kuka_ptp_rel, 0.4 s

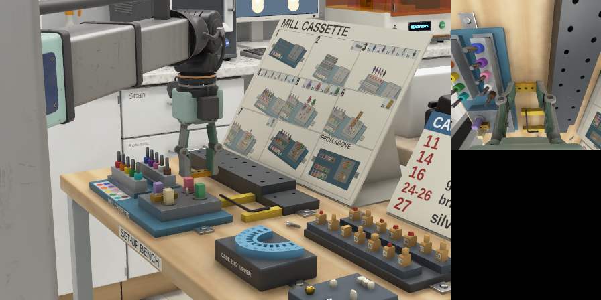R joints 50 90 158 157 0 -90 -49, 546 -596 40, 0 0 -100, -2 -100 0, 38. Torso joints 625. Camera -529 -24 390, 84 -49 -25, -50 -86 -1

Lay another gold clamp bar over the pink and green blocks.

PTP_REL {A1 1.84, A2 2.09, A3 -31.3, A4 -31.4, A5 0.00, A6 -2.10, A7 -1.85}
GRIP(29.7)
